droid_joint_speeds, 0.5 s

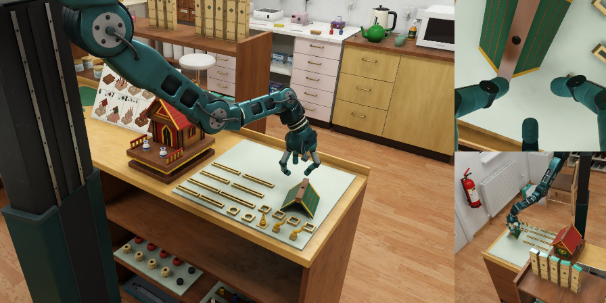R joints -56 40 52 -32 -72 -104, 428 444 968, -3 17 -98, -98 21 7, 49, tips 0 -33 152, 28 16 153, -28 16 152. Torso joints 833. Base. Camera 541 -630 1627, -27 83 -50, 95 32 2

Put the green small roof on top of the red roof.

[0.07, -0.05, 0.01, -0.10, 0.05, -0.40, 0.66, 0.000, 0.000, 0.000, 0.000, 0.000, 0.000, 0.000, 0.000, 0.000, 0.000, 0.000, 0.000, 0.000]
